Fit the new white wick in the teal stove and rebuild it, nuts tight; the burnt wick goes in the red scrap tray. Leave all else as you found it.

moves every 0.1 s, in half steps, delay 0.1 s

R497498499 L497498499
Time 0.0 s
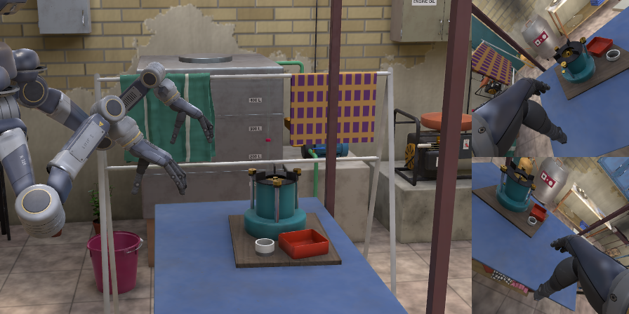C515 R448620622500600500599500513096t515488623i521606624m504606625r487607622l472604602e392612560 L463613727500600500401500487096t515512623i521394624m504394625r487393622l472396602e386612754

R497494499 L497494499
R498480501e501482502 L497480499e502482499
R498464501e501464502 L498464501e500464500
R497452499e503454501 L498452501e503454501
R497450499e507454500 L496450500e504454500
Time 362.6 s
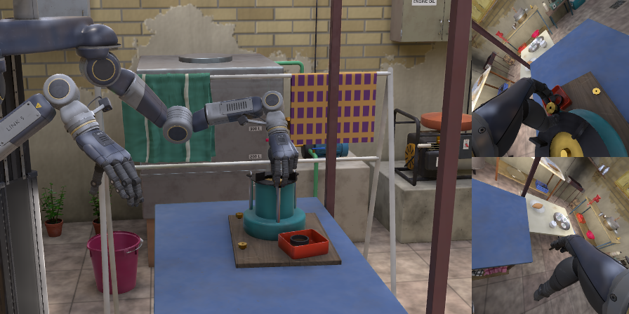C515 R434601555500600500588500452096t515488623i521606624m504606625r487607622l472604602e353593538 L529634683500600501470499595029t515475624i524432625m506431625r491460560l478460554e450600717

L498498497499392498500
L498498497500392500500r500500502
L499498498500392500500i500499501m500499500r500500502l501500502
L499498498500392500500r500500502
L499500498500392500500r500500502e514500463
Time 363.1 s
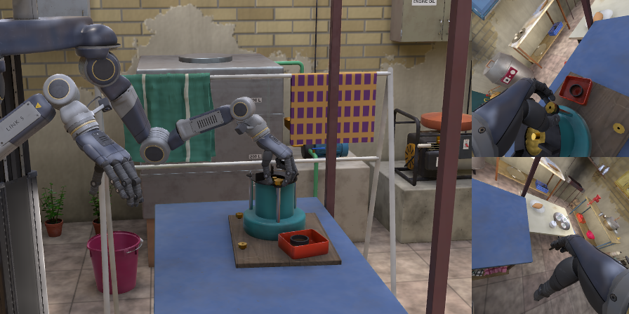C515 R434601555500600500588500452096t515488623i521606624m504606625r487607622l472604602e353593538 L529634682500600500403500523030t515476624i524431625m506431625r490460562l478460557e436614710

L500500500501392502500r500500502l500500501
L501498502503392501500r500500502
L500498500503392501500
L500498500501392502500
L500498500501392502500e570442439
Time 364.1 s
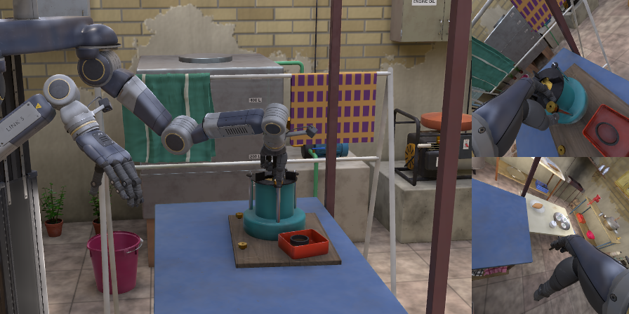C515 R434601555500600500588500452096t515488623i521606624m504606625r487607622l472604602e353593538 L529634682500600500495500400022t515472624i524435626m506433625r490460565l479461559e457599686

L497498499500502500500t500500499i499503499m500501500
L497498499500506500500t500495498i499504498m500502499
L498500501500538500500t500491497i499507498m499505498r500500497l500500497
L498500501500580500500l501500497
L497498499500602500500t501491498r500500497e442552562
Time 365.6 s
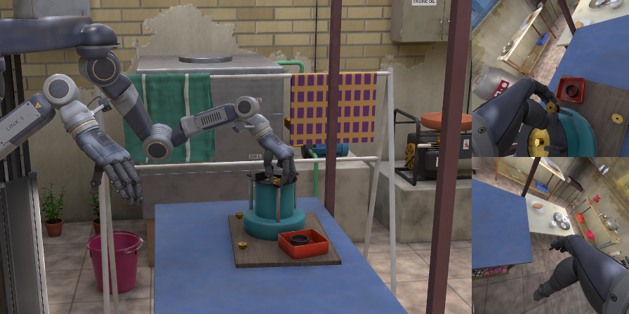C515 R434601555500600500588500452096t515488623i521606624m504606625r487607622l472604602e353593538 L529634682499600500419499559017t515470624i524439625m506436625r490459557l478459552e439610714

L497500499497608499500
L497500499498602501500r500499499l500500499
L497500499500594500500
L497498499499572498500t500494498i499503499m500502499
L497498499499536498500t500499500i500501500m500501500r500501501l500500501
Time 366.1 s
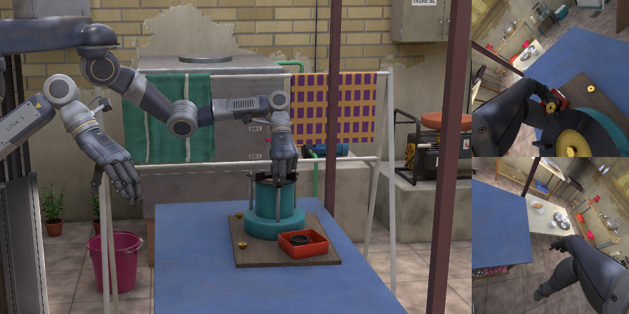C515 R434601555500600500588500452096t515488623i521606624m504606625r487607622l472604602e353593538 L529634683500600501504499600017t516470624i524439625m506436625r490458556l478458551e459591715

Lt500501500i500499500m500498500
L496498500500500500500t500502500i500497500m500497500
L496500500500480500500t500503500i500496500m500495500
L497500499500444500500t500505500i500492500m500495500r500500502l501500501
L497500499500414500500m500497500l500500503e431574529
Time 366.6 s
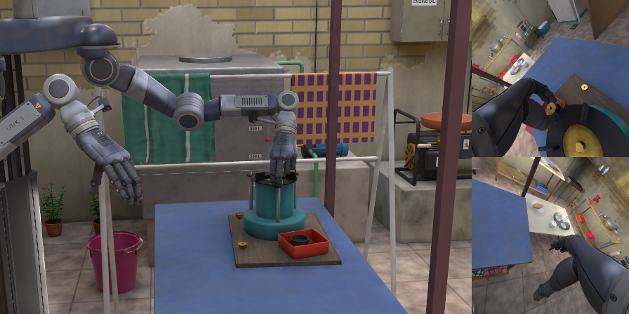C515 R434601555500600500588500452096t515488623i521606624m504606625r487607622l472604602e353593538 L529634682500600500514500599023t515473625i524436626m506433625r490459557l478458552e461588714

L496500500500400500500r500500504l501502504
L494500499500396500500t500502500i499499500r500501504l500501503
L498500497500392500500l501502504
L501500497500392500500r500500502
L501500497500392500500r500500502l501501503
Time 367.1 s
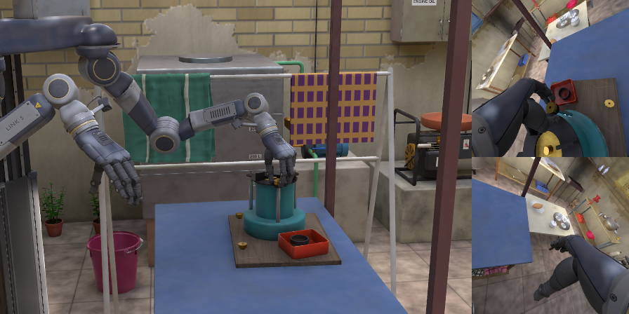C515 R434601555500600500588500452096t515488623i521606624m504606625r487607622l472604602e353593538 L528634682499600500430499571032t515478624i524430626m506430625r490460562l478460556e441608716

L499498498502392499500t500499500r500500502
L498498501502392499500r500500502
L500498500500392500500r500500502
L500500500500392500500t500499500e538486459
L500500500503392501500
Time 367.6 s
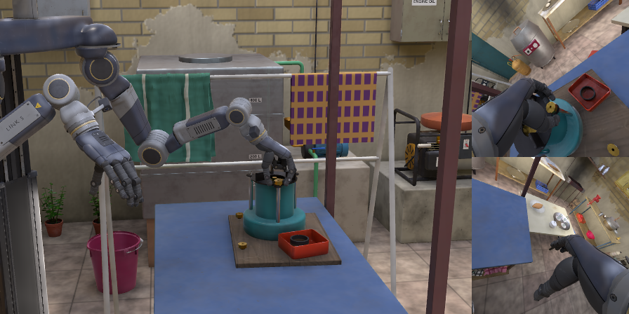C515 R434601555500600500588500452096t515488623i521606624m504606625r487607622l472604602e353593538 L529634682500600499403499477032t515477624i523430626m506430625r490460565l479461559e437614705

L501498502503390501500
L498498501501390502500
L498498501501392502500
L498498501503404501500t500495500i500506500m500504501e564436443
L496498500501442502500
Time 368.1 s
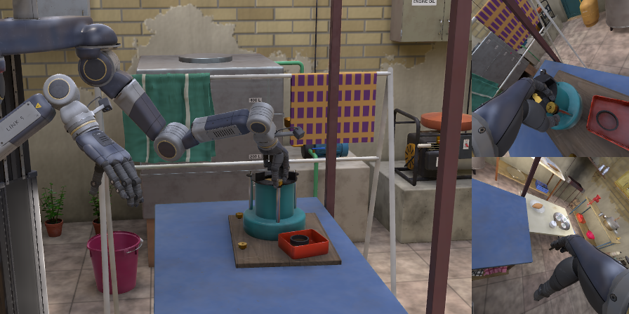C515 R434601555500600500588500452096t515488623i521606624m504606625r487607622l472604602e353593538 L529634682500600499470500405030t515476624i524431625m506430625r490460566l479461559e453604690

L497498502500482500500t500495500i500505500m500504500
Lt500495500i500506500m500506500
L497498502500512500500t500496500i500506500
L497500499500552500500t500499500i500502500m500501500
L499500498498590501500t500495498i499502498m500501498r500500499
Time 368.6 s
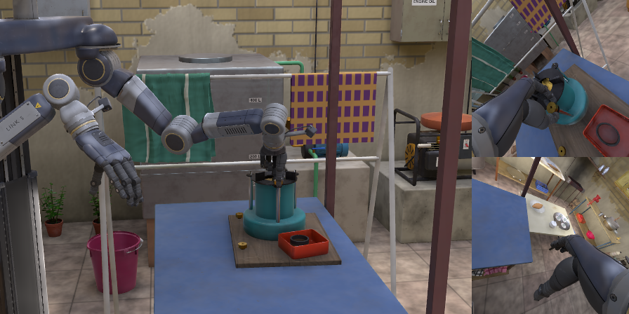C515 R434601555500600500588500452096t515488623i521606624m504606625r487607622l472604602e353593538 L529634683500600500492500400019t515471625i524437626m506436626r490460566l479461559e457599687

L496500498498606501500t500490497i499504498m500503498r500500497l500500498
L496500500499608498500t501488497i499506498m500506498
L496500500499608498500t500490497m500506498r500500497l501500497e441534556
L497500499500608500500r500500497
L497500499500608500500r500500497l501499497
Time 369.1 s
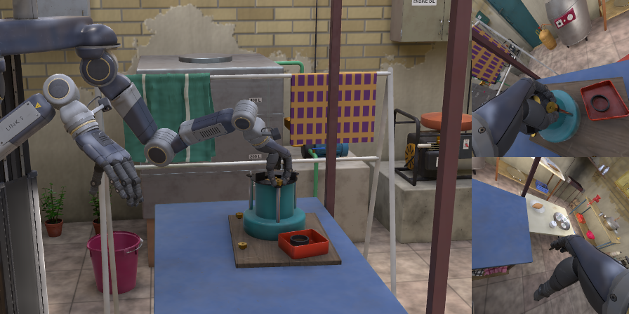C515 R434601555500600500588500452096t515488623i521606624m504606625r487607622l472604602e353593538 L529634682500600500414500449017t516469624i524437625m506436625r490460563l479461557e441612702

L496500500500608500500r500500497
L496500500500608500500r500500497l500500498e500488545
L496500500500608500500l500500498
L496500500498608501500r500499498l500500498
L496500500498608501500
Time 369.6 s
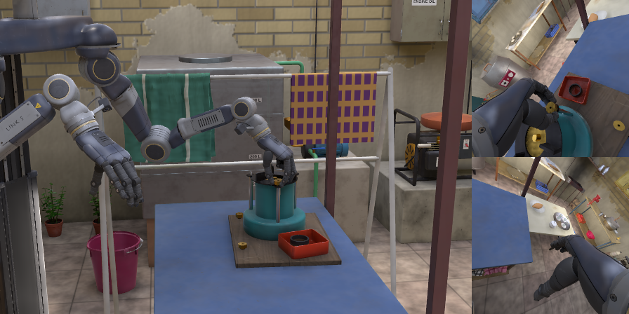C515 R434601555500600500588500452096t515488623i521606624m504606625r487607622l472604602e353593538 L529634682500600501412499547017t515470624i524438625m506436625r491460559l479460554e438611714

L497500499497608499500
L497500499497608499500r499499499l500499499
L497500499499600498500
L497500499500592500500t500491498i499504499m500504499
L497500499500564500500t500496499i500502499m500502499
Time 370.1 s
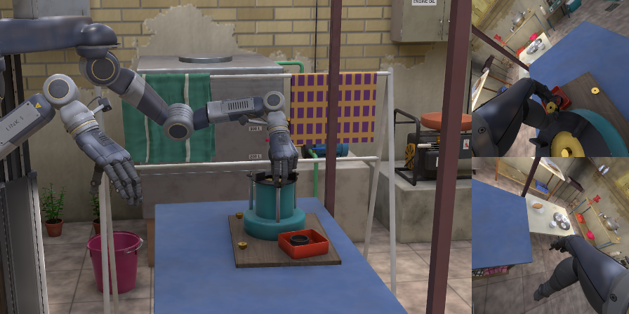C515 R434601555500600500588500452096t515488623i521606624m504606625r487607622l472604602e353593538 L529634683500600500491500600017t516470624i524438625m506436625r490459557l479459552e455594717

Lt499500500i500499500m500499500r501500501l500501501
Lt499501500i500498500m500498500
Lt499503500i500497500m500496500
Lt500504500i500496500m500495500
Lt499505500i500494500r499501502l501500502
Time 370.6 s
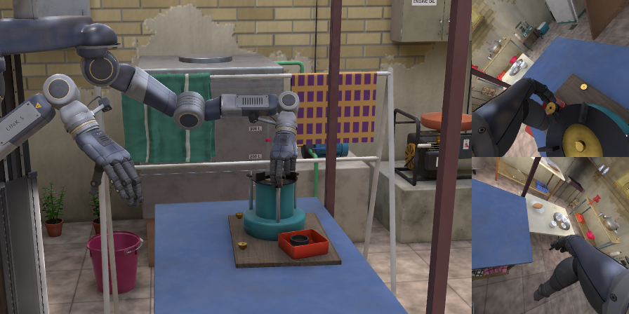C515 R434601555500600500588500452096t515488623i521606624m504606625r487607622l472604602e353593538 L529634683500600500519500598021t516472624i524436625m506434625r491459558l478460553e462586714

Lt499506500r499500504l501501504
L498500501500482500500r499501503
L498500501500446500500t498505500r500500502l500501503
L497500502500416500500r500500502e432574531
L494500502499400498500t500503501r500500502l500500502
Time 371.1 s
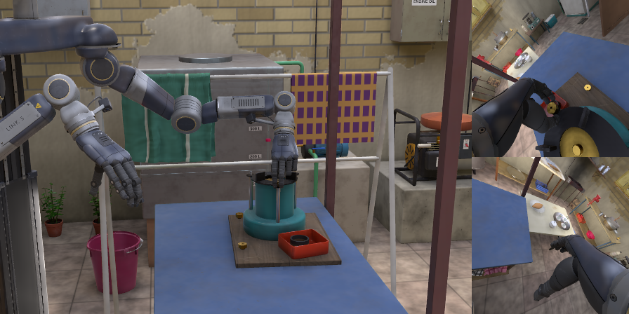C515 R434601555500600500588500452096t515488623i521606624m504606625r487607622l472604602e353593538 L529634682500600501501499600032t514477624i524430625m506430625r490460562l479461556e458592716

L494500499499394498500t501501501r500500502
L498500497499392498500r500500502
L500500496500390500500r500500502l500500501
L501500497500390500500t502499500r500500502
L500500500499392498500t502498500
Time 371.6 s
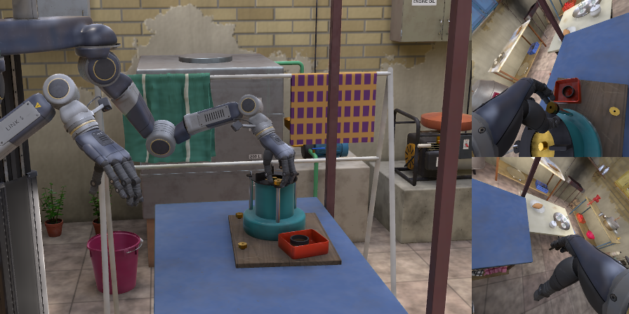C515 R434601555500600500588500452096t515488623i521606624m504606625r487607622l472604602e353593538 L529634682499600500417499556034t514479625i524430625m506430625r490460565l478461559e439610715

L500498500501392497500t501497500
L500498500502390499500e520498461
L500496500502390499500
L501496502502392499500
L499498503502392499500
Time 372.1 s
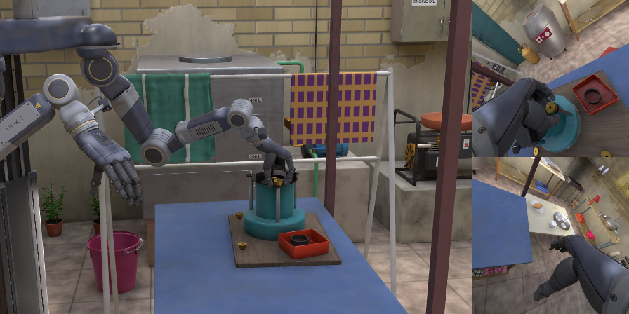C515 R434601555500600500588500452096t515488623i521606624m504606625r487607622l472604602e353593538 L529634682500600499410499457031t516477625i524430625m506430625r490460566l478461559e440613704

L497498507503390501500t499500500
L496498505500390500500e569440437
L497498502500402500500t500494500i500505500m500504500
L498498501500444500500
L499500498500484500500t500494500i500505500m500505500
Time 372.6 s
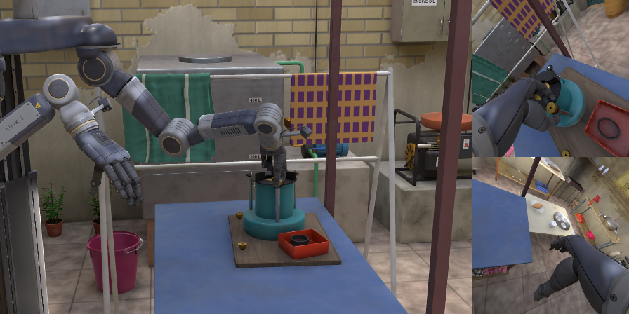C515 R434601555500600500588500452096t515488623i521606624m504606625r487607622l472604602e353593538 L529634683500600500487500401029t515475625i524431625m506431625r490460566l478461559e456600689

Lt500495500i500505500m500504500
Lt500495500i500505500m501500500
L498500501500502500500t500500499i500505500m500499500
L498500501500512500500t500497499i500501500m500502500
L498500501500552500500t500492498i499503499m500505499r500500499l501499499
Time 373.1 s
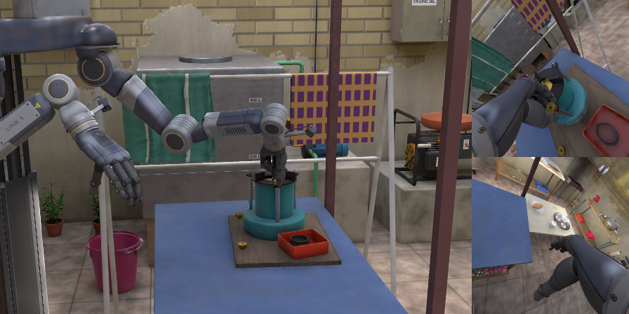C515 R434601555500600500588500452096t515488623i521606624m504606625r487607622l472604602e353593538 L529634682500600500494500400020t516470625i524437626m506434626r490460566l478461559e458599687

L498500501500590500500t500490497i499504498r500500497l501499497
L496500500500606500500t500490497
L496500500500608500500t500489497m500504498r500500497e438544563
L498500501498608501500t500488497i499505499m500505498r500500497l500500498
L498500501498608501500l500500498
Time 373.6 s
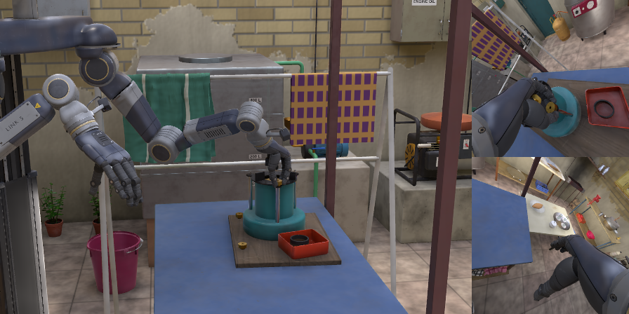C515 R434601555500600500588500452096t515488623i521606624m504606625r487607622l472604602e353593538 L529634682500600501426500432017t516469624i524438625m506435625r490460563l479460556e444610700

L497500502499608498500r500500497l500499498
L497500502499608498500r500500497l501499498e478502547
L498500501499608498500l500499498
L499500503497608499500r500499497l500499498
L499500503498608501500
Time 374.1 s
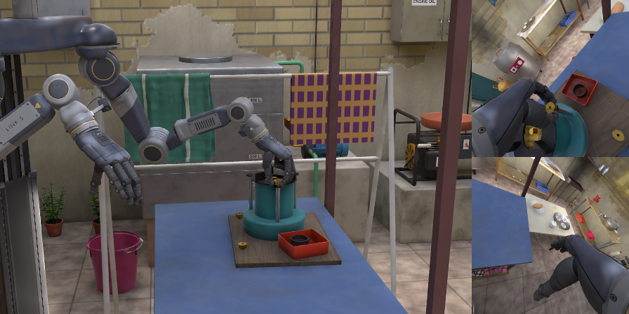C515 R434601555500600500588500452096t515488623i521606624m504606625r487607622l472604602e353593538 L528634682500600501404499528017t516469624i523439625m506435625r490460559l479459553e436613712

L501500502498608501500
L501500502497608499500r499499499l500499499
L501500502497606499500
L501500502498600501500t494489497r500499499
L501500502498594501500t493491497m500503499
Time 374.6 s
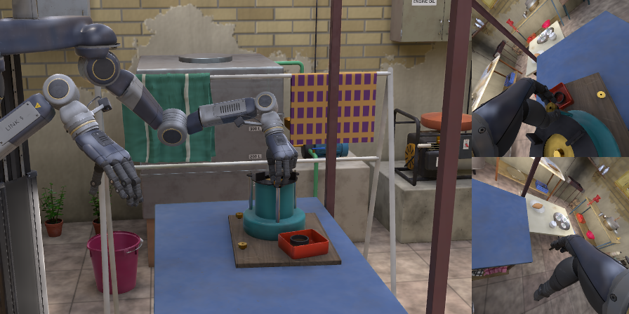C515 R434601555500600500588500452096t515488623i521606624m504606625r487607622l472604602e353593538 L528634682500600500473500596015t522467624i523438626m506437625r490458556l478458551e451598719

L500498500500564500500t494497499i500502499m500501499
L499498498500526500500t499501500i499500500m500501500
Lt500502500i500498500m500499500
L497500499500498500500t500503500i500497500m500497500r499500500
L497500499500470500500t500504500i500496500m500496500
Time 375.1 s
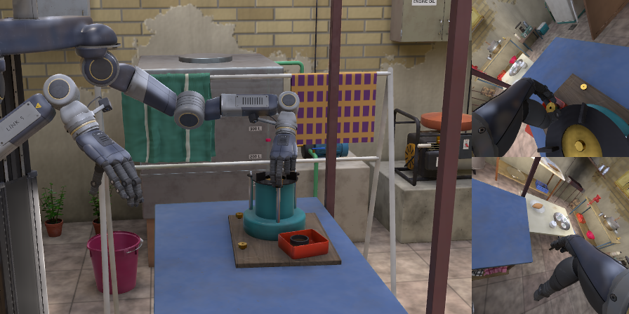C515 R434601555500600500588500452096t515488623i521606624m504606625r487607622l472604602e353593538 L529634683500600500520500598017t522469624i523437626m506436625r490458556l478458551e462586714

L498500501500432500500t497507500i500493500m500495500r500500503l501502502
L496500500500408500500t494507500i500495500m500497500r500501504l500501503e427576530
L496500500498398501500t493507500r500502507l501502505
L496500498497394499500t493505501l500501503
L498500497499392498500t495504501r500500504
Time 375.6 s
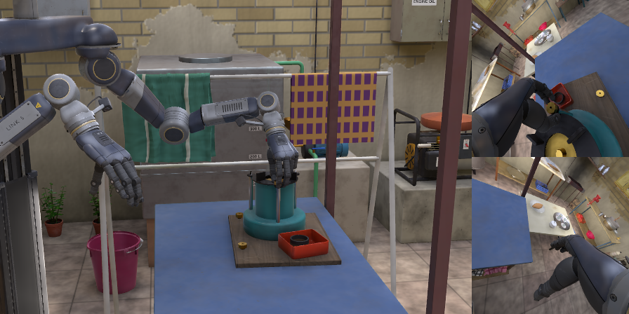C515 R434601555500600500588500452096t515488623i521606624m504606625r487607622l472604602e353593538 L529634683500600501458499591031t517476624i524430626m506431625r490459560l478459554e448601719

L498500497500390500500r500500502l500500502
L499502498500390500500t500501500r500500502
L499500498500392500500t501499500r500500502
L500498500502392499500t503497500l500500502e509508461
L501498502502392499500t503497500
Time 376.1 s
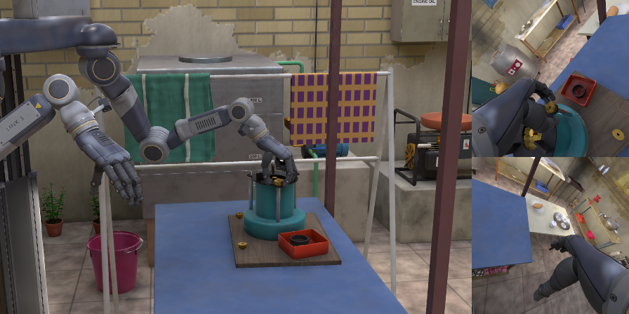C515 R434601555500600500588500452096t515488623i521606624m504606625r487607622l472604602e353593538 L529634682499600499401500511034t512480625i524430626m506431625r490460565l478460557e436613711

L501498502502392499500
L498498501503390501500
L498498504501390502500l501501501e566458444
L497500507501390502500
L498498504500392500500m500500501
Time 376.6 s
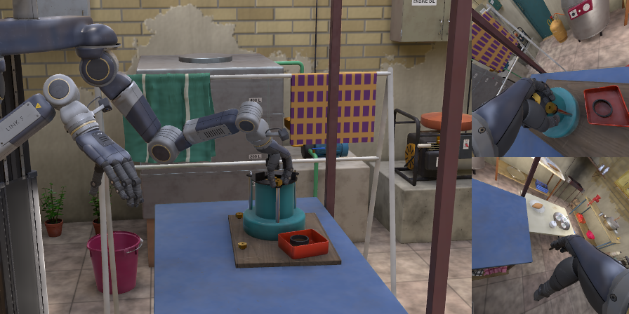C515 R434601554500600500588500452096t515488623i521606624m504606625r487607622l472604602e353593538 L529634682500600500439500421031t515477625i524430626m506430625r490460566l478460559e447608698

L498498501502414499500t500494500i500506500m500504501
L497500502503456501500i500505500
Lt500494500i500506500m500505500
Lt500495500i500506500m500506500
L498500501497524499500t500500499i500506500
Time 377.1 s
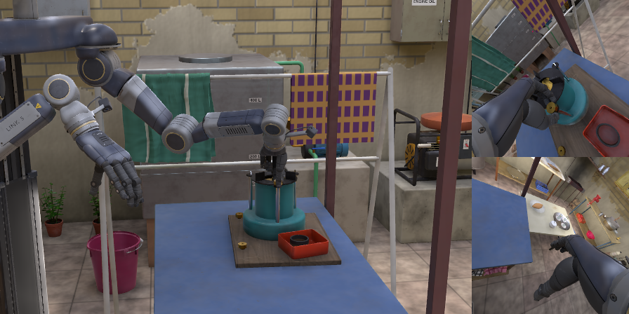C515 R434601555500600500588500452096t515488623i521606624m504606625r487607622l472604602e353593538 L529634682500600501495501400022t515472625i524436626m506434626r490460566l479461560e458598687

L500500500497566499500t500498499i500502499m500501499
L499502498500596500500t501492498i499503498m500502498r500500499l500500499e448554564
L496502498500608500500t501487497i499503498m500503498r500500497l500500497
L496500498500610500500t501486497i499505499m500505499l501500497
L497500499500608500500m500505499r500500497
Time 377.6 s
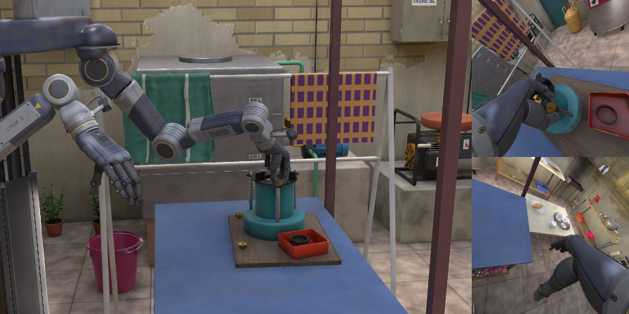C515 R434601555500600500588500452096t515488623i521606624m504606625r487607622l472604602e353593538 L529634682500600500437500422019t515471624i524438625m506436625r490460565l479461559e447609699

L497500499498608501500r500500497l501499497e451520550
L497500499497608499500i499506498
L498500501499608498500m500506498r500500497l500500498
L498500501500608500500r500499497l500500498
L497500499500608500500t501489497i499504499m500505498l500500498
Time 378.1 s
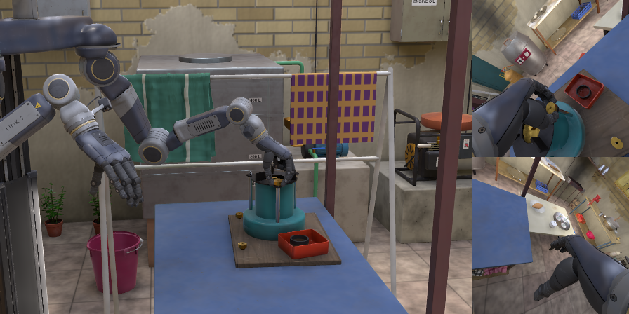C515 R434601555500600500588500452096t515488623i521606624m504606625r487607622l472604602e353593538 L529634682500600500401500513018t515470625i524438625m506437625r490460561l479460555e436613711

L497500502499608498500t500488497i499505499r500499497l500499498
L497500502498610501500
L498500501498610501500r500499498l500499499
L497500499498606501500t494489497i499507498l500499499
L497500499499602498500t489491497r500499499
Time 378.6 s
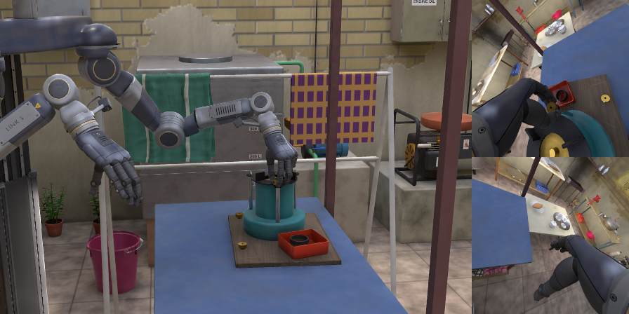C515 R434601555500600500588500452096t515488623i521606624m504606625r487607622l472604602e353593538 L529634683499600500460499592016t523468624i524437626m506438625r490459557l478459552e448601719

L497500499499588498500t493495498i499505498m500503499
L494500499500552500500t498498500i500502500m500501500
Lt501500500i500499500m500499500r500501500l500501501
Lt501501500i500497500m500498500
L498500501t501503500i500495500m500496500
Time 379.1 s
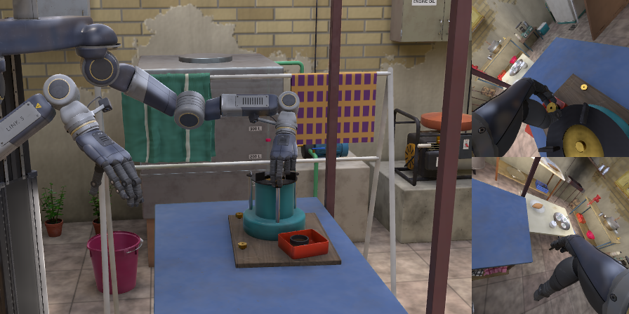C515 R434601555500600500588500452096t515488623i521606624m504606625r487607622l472604602e353593538 L529634682500600500519500598017t524469624i524438626m505437625r490458556l478459551e462586714

Lt500504500i500494500m500495500r500500501
Lt495508500i500494500m500495500r500500503l501501504
L497500499500498500500t491508500m501497500r500501503l501501503
L497500499500468500500t489508500i500499500r500501506e474526523
L497500502499430498500t491505500l500500502
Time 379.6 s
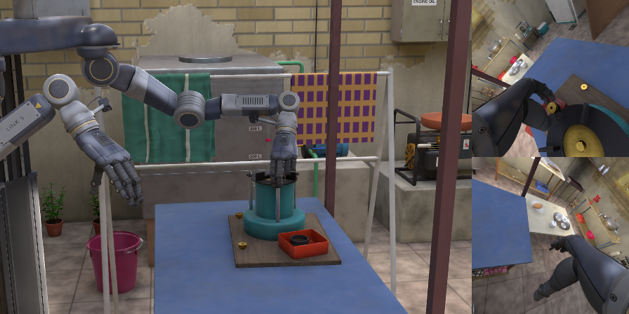C515 R434601555500600500588500452096t515488623i521606624m504606625r487607622l472604602e353593538 L529634682500600500519500598030t520475624i524430626m506431625r490459559l479461555e462586714

L496500500499408498500t493503500r500500504
L496500500500396500500m500499500r499500503
L497500499500392500500l500500502
L498500497499392498500t502500500r500500502
L500500496499392498500t503499501
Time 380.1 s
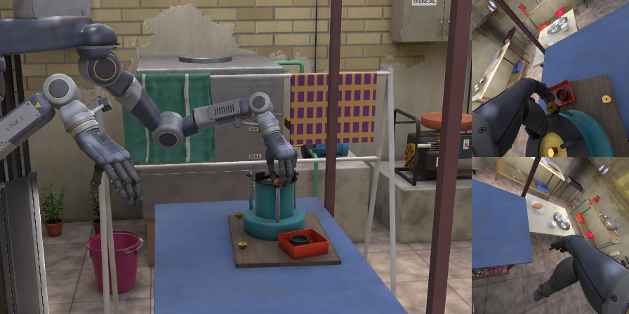C515 R434601555500600500588500452096t515488623i521606624m504606625r487607622l472604602e353593538 L529634683499600501439499579034t509480624i524430626m506430625r490460565l478461557e444605720

L499500498500392500500t504499501l501500502
L500498500502392499500t504498501
L500498500502392499500t503497500
L500498500502392499500e528494459
L499498503502390499500
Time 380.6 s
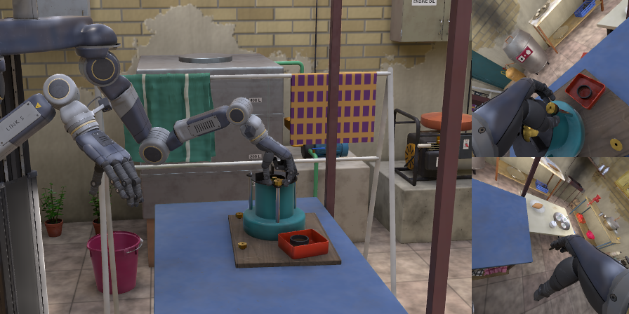C515 R434601555500600500588500452096t515488623i521606624m504606625r487607622l472604602e353593538 L529634682499600500401499490033t514478625i524430626m506430625r490460566l479461560e437613709

L499498503502390499500
L499498503503392501500
L497498507501390502500m498502500e569448437
L496498505500390500500
L497498502500416500500t500494500i500506500m500504501
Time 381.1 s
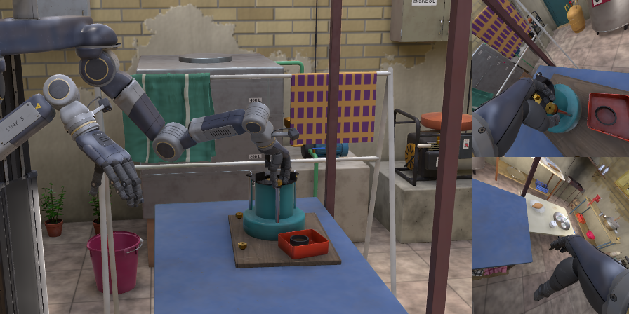C515 R434601554500600500588500452096t515488623i521606624m504606625r487607622l472604602e353593538 L529634682500600500458500409031t515476625i524430626m506430625r490460566l479461560e452605695

L497500499501462502500m500505500
Li500506500m500505500
Lt500495500i500507500m500506500
Lt500495500i500507500m500501500
L498500501500502500500t500500499i500507499
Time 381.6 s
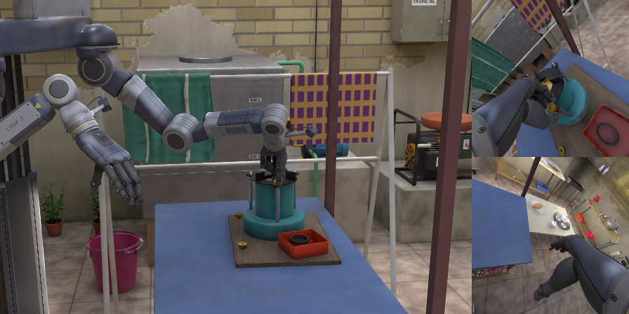C515 R434601555500600500588500452096t515488623i521606624m504606625r487607622l472604602e353593538 L529634682500600500494500400020t515471625i524437626m506435626r490460566l479461560e458598688

L498500501500526500500t500494498i499503498m500504498
L498500501499566498500t501487496i498506497m500508497r500500497l500500498
L497500499499592498500t501482495i498507497m500509497e449550561
L497500499500600500500i499508498m500507498r500500497l501500497
L497500499500602500500t497482494i499510497m500507497r500500497
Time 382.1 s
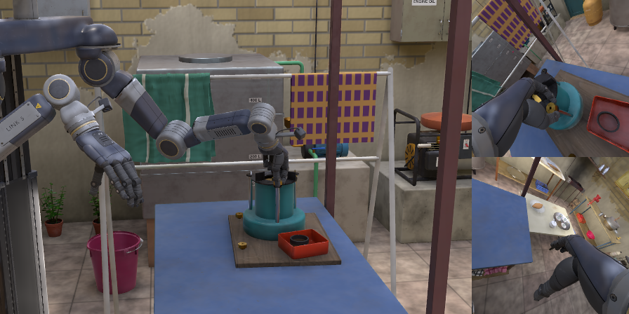C515 R434601555500600500588500452096t515488623i521606624m504606625r487607622l472604602e353593538 L529634682500600500454500411016t519470624i524439625m506438625r490460564l479461558e451606696

L497500499500602500500t494481494i498510497m500508497r500500497l501500498
L499500498500602500500t491481493i498511496r500500497l500500498
L499500498500602500500t489482493r500500497l500500498e466510547
L497498499499580498500t487482493l500500498
L497496507499538498500i499506498m501510496r500499497l500499498
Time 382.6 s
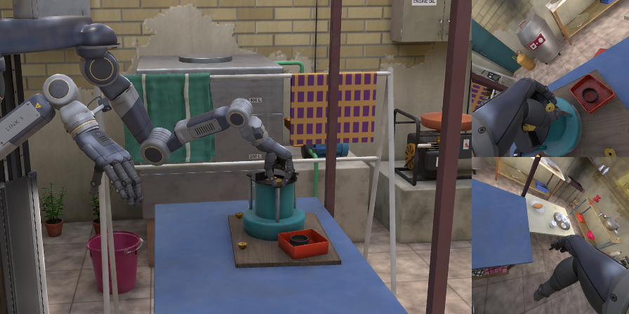C515 R434601555500600500588500452096t515488623i521606624m504606625r487607622l472604602e353593538 L529634681500600500401500487011t522466624i524443624m505438625r491460560l479461555e437613709

Lt488484494i499503499l500499498
hold
L499498506t487484494r499499499l500499499
L499498506501494502500t493492497i500502499m500505498
L499498506501482502500t501500500i501500500m500501500r500500501l500500501
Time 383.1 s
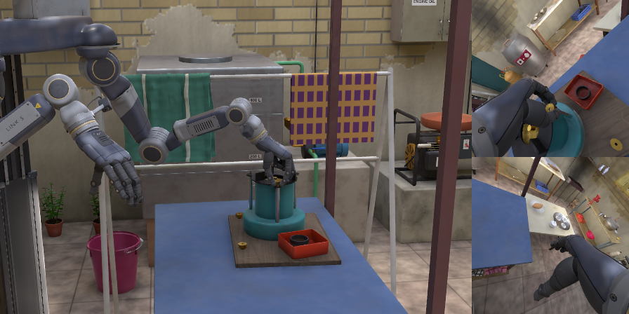C515 R434601555500600500588500452096t515488623i521606624m504606625r487607622l472604602e353593538 L529634681501600499400501504010t522466624i524444624m506437625r490459557l479459552e436613711

L499498506500480500500t500501500i500499500m500499500r501501501l500501501
Lt499502500i500497500m500497500
L499500506501474502500t498503500i500496500m500496500
L499500506501432502500t497508500i501489500m500493499r500500502l500500501
L499498503502428499500t494509500i500488500m500495499l500500502
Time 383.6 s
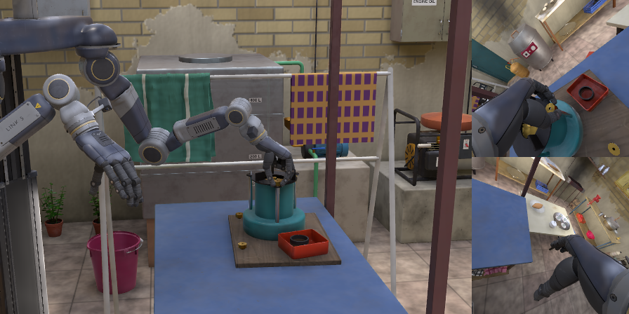C515 R434601555500600500588500452096t515488623i521606624m504606625r487607622l472604602e353593538 L529634682500600500401500486017t523469624i525440624m506434626r491460558l478460553e437613709

L499498498502462499500t493508500i499490501r499499504l501502503
Lt495503500i499496501m501500500r499500504l501502503
Lt498500501i499500501r499500504l501501503
Lt499499500
Lr500500502l500500502
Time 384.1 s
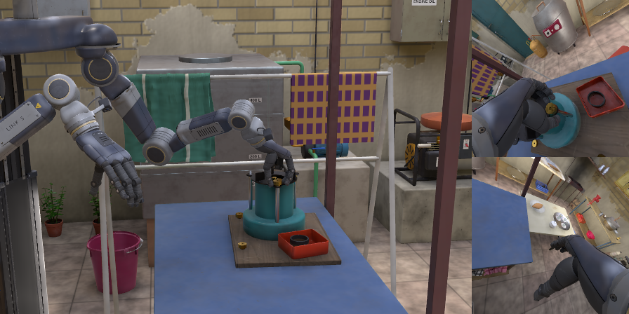C515 R434601555500600500588500452096t515488623i521606624m504606625r487607622l472604602e353593538 L529634682500600500411500455034t516478624i524429625m506429625r490460563l479462557e440612705

L498498501r500500502
Ll500500501
L496498500l500499501
Lt500496500i500506500m500504500
L497500502
Li500506499m500504500
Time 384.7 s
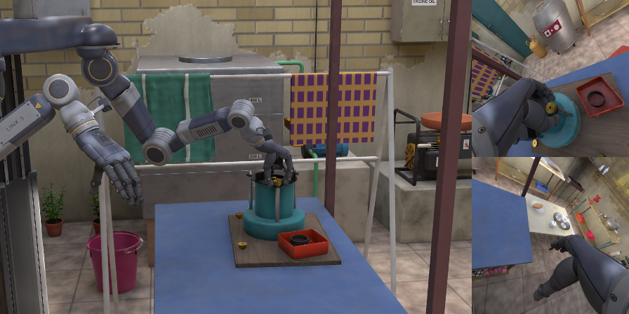C515 R434601555500600500588500452096t515488623i521606624m504606625r487607622l472604602e353593538 L529634682500600501411500455028t515475624i524432626m507432625r490460566l478461559e440612705

Lt500497500i500506499m500504500
Lt500497500i500505500m500504500
Lt500497500m499500500
Lt500496500i500498500m500499500
Lt500496499i499502499m500503499
Lt501491498i499505498m500507498r500500497l501500498
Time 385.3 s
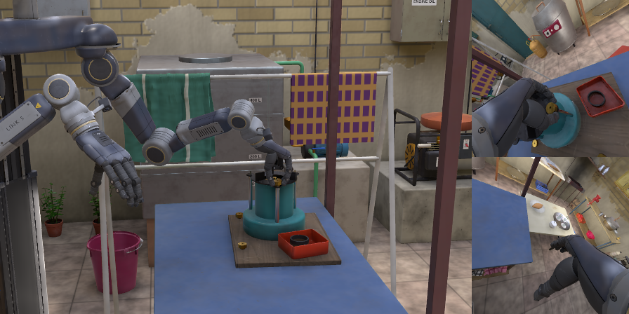C515 R434601555500600500588500452096t515488623i521606624m504606625r487607622l472604602e353593538 L529634682500600501411500455020t515471624i524438625m506434625r490460566l478461560e440612705

Lt501490497i499507498m499508497
L497498502500522500500t501489497i499507498m499508497r500500497l501500497
L496498500498564501500r500500497l501500497e477506531
L496498500499568498500t500488497i499507498
L496498500499536498500t498486496i499508498m500507498r500500497l500500498
L497498499t496485495i499510497r500500497l500500498
